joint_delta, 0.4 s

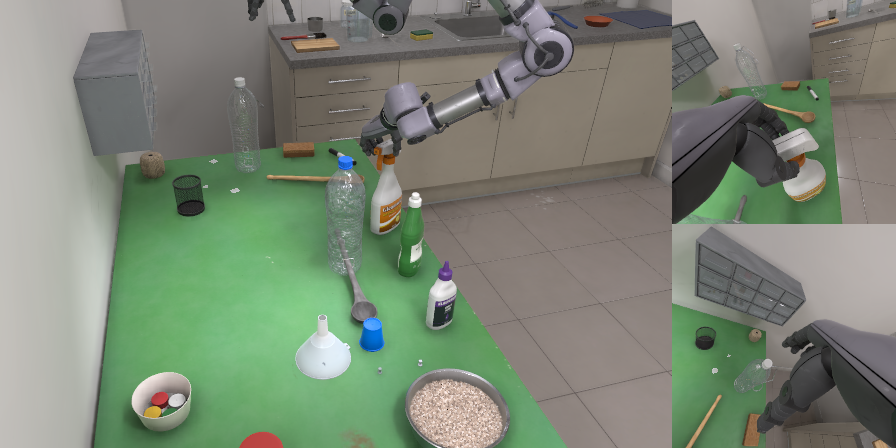R joints 15 17 124 -164 100 -171, 480 -203 510, 0 0 -100, 100 0 0, 96, tips 15 -12 123, 26 105 124, 5 106 125, -16 106 122, -40 102 103. L joints -51 -3 110 -131 47 119, 107 47 251, -19 -28 -94, -83 56 0, 34, tips 15 -22 124, 23 -72 125, 5 -71 125, -13 -71 121, -33 -70 109. Torso joints 752. Base. Camera -27 1379 891, 17 -82 -55, -98 -20 0

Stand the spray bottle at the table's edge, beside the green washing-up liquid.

L491517545487520542520t500511500i501491500m500489500r499488500l498488500 B500500500
